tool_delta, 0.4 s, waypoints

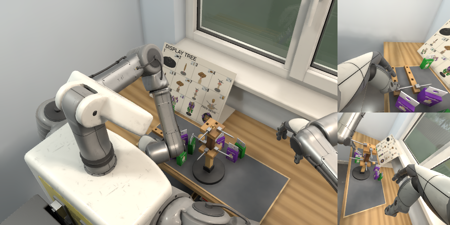R 345 839 634, 0 100 0, -18 0 98, 82, tips 11 2 134, 26 99 135, 7 100 135, -11 43 71. L -98 1093 873, 36 78 51, 85 -4 -53, 9, tips 16 -33 135, 16 -68 136, 7 -47 80, -11 -43 71. Base. Camera 1192, -3 72 69, 100 5 0

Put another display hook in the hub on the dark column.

R500500500t500499500i500500500m500500500r500500500 L491506528495500514499t500500500i500500500m500500500r500500499 B500500500
